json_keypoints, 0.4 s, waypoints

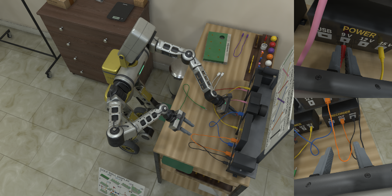R 500 -241 1005, 82 -2 -57, -2 -100 0, 45. L 721 28 866, 82 -1 -57, -2 -100 0, 11. Base. Camera 582 -847 2292, -26 47 -84, 93 37 -7
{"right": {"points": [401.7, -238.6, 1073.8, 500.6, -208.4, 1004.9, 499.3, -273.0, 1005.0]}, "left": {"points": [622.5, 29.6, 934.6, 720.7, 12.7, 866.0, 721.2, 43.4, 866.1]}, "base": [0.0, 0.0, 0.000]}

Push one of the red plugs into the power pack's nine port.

{"right": {"points": [401.9, -238.8, 1073.9, 500.7, -208.6, 1004.8, 499.4, -273.2, 1004.9]}, "left": {"points": [637.8, 28.1, 934.2, 736.1, 16.4, 865.6, 736.4, 36.4, 865.6]}}
